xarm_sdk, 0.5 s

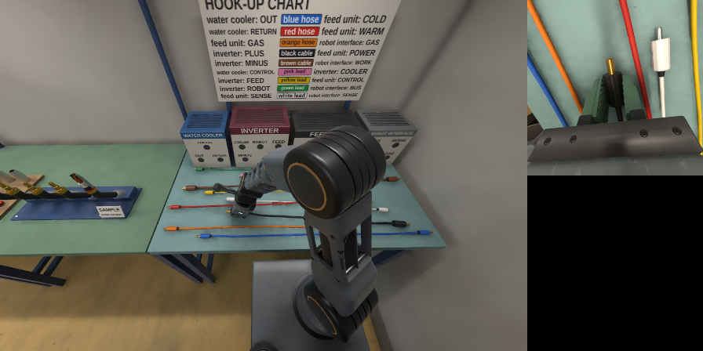R 356 259 18, 5 37 -93, 99 -12 0, 22. Base. Camera 16 164 628, 65 -2 -76, -3 -100 0
arm.set_servo_cartesian([355.6, 258.8, 18.2, 179.9, -21.7, 82.9])
arm.set_gripper_position(203)
base.move(0.0, 0.0, 0.0)

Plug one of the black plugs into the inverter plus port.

arm.set_servo_cartesian([356.5, 253.6, 40.8, 179.7, -21.7, 82.0])
arm.set_gripper_position(4)
base.move(0.2, 0.0, 0.0)
